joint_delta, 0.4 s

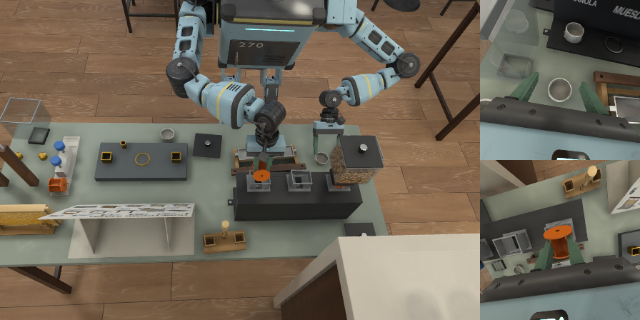R joints 112 11 -78 70 73 -93 57, 620 -43 263, 22 1 -98, 0 -100 -1, 26. L joints 72 63 -90 134 2 -72 88, 439 260 69, 73 2 -69, 0 -100 -3, 80. Torso joints 431. Base. Camera 1147 -214 1210, -50 9 -86, 4 100 8

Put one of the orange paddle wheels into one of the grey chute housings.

R486500496500496505501474 B500500500
